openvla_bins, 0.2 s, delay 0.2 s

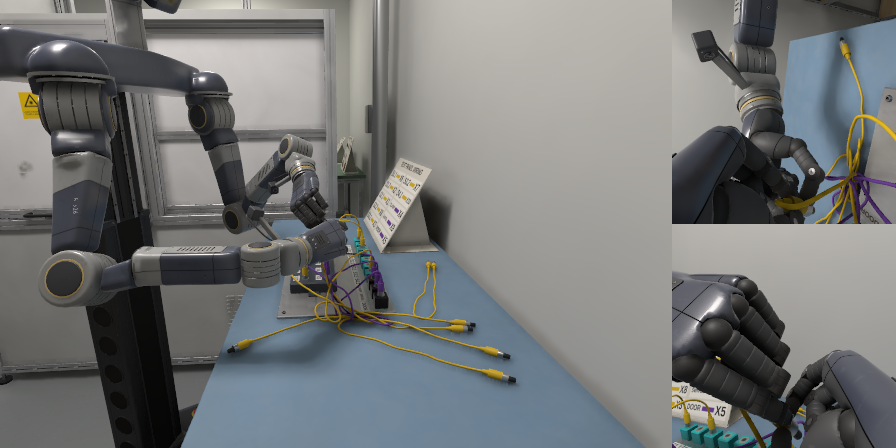R -13 39 837, 13 21 97, 84 -54 0, 1, tips 18 35 106, 19 57 108, 6 45 62, -10 43 56, -22 41 51. L -27 16 824, 60 80 -2, 35 -24 91, 1, tips 15 -35 124, 16 -57 125, 7 -44 68, -9 -40 59, -21 -40 54. Base. Camera 405, -1 -96 -26

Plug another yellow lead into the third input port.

128 128 128 128 128 128 8 127 121 130 127 136 132 128 128 128 128 128 128 128 128 128 128 128 128 128 128 128 1 128 128 128 128 128 128 128 128 126 128 128 128 128 128 127 128 128 128
